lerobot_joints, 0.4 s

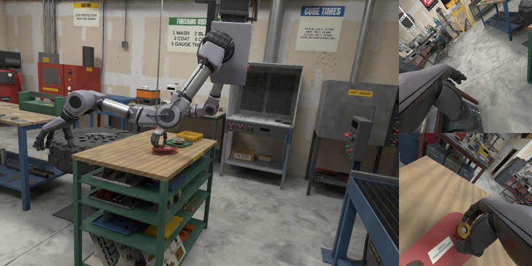R joints 6 24 75 60 -72 -76, 427 -363 56, -2 -1 -100, 47 88 -2, 44, tips 15 17 124, 23 77 125, 5 76 125, -13 77 122, -34 77 109. L joints 21 21 81 23 -66 -4, 593 424 220, 0 0 -100, -100 0 0, 96, tips 15 12 123, 26 -105 124, 5 -106 125, -16 -106 122, -40 -102 103. Torso joints 700. Base. Camera -73 1285 536, 14 -97 -21, -98 -16 9
{"right_j1.pos": 6.5, "right_j2.pos": 24.3, "right_j3.pos": 74.9, "right_j4.pos": 59.7, "right_j5.pos": -72.0, "right_j6.pos": -76.2, "right_grip.pos": 46, "right_thumb_x.pos": 15.2, "right_thumb_y.pos": 17.1, "right_thumb_z.pos": 123.9, "right_index_x.pos": 23.2, "right_index_y.pos": 76.7, "right_index_z.pos": 125.4, "right_middle_x.pos": 5.0, "right_middle_y.pos": 76.3, "right_middle_z.pos": 125.4, "right_ring_x.pos": -13.4, "right_ring_y.pos": 76.5, "right_ring_z.pos": 121.9, "right_little_x.pos": -34.3, "right_little_y.pos": 76.6, "right_little_z.pos": 108.9, "left_j1.pos": 21.4, "left_j2.pos": 21.5, "left_j3.pos": 81.0, "left_j4.pos": 22.8, "left_j5.pos": -66.1, "left_j6.pos": -3.6, "left_grip.pos": 100, "left_thumb_x.pos": 15.0, "left_thumb_y.pos": 12.0, "left_thumb_z.pos": 123.1, "left_index_x.pos": 25.9, "left_index_y.pos": -105.4, "left_index_z.pos": 124.4, "left_middle_x.pos": 5.0, "left_middle_y.pos": -106.2, "left_middle_z.pos": 125.3, "left_ring_x.pos": -16.1, "left_ring_y.pos": -106.3, "left_ring_z.pos": 121.7, "left_little_x.pos": -39.7, "left_little_y.pos": -102.0, "left_little_z.pos": 103.2, "t1.pos": 700.4, "forward.pos": 0.0, "left.pos": 0.0, "turn_left.pos": 0.0}

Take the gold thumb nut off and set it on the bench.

{"right_j1.pos": -7.4, "right_j2.pos": 16.8, "right_j3.pos": 89.3, "right_j4.pos": 25.0, "right_j5.pos": -46.1, "right_j6.pos": -13.6, "right_grip.pos": 46, "right_thumb_x.pos": 14.9, "right_thumb_y.pos": 16.3, "right_thumb_z.pos": 123.8, "right_index_x.pos": 22.8, "right_index_y.pos": 76.8, "right_index_z.pos": 125.3, "right_middle_x.pos": 5.0, "right_middle_y.pos": 75.6, "right_middle_z.pos": 125.3, "right_ring_x.pos": -13.6, "right_ring_y.pos": 77.2, "right_ring_z.pos": 121.9, "right_little_x.pos": -34.4, "right_little_y.pos": 76.7, "right_little_z.pos": 108.9, "left_j1.pos": 21.4, "left_j2.pos": 21.4, "left_j3.pos": 81.0, "left_j4.pos": 22.6, "left_j5.pos": -66.0, "left_j6.pos": -3.6, "left_grip.pos": 100, "left_thumb_x.pos": 15.0, "left_thumb_y.pos": 12.0, "left_thumb_z.pos": 123.1, "left_index_x.pos": 25.9, "left_index_y.pos": -105.4, "left_index_z.pos": 124.4, "left_middle_x.pos": 5.0, "left_middle_y.pos": -106.2, "left_middle_z.pos": 125.3, "left_ring_x.pos": -16.1, "left_ring_y.pos": -106.3, "left_ring_z.pos": 121.7, "left_little_x.pos": -39.7, "left_little_y.pos": -102.0, "left_little_z.pos": 103.2, "t1.pos": 700.4, "forward.pos": 0.0, "left.pos": -0.2, "turn_left.pos": 0.0}
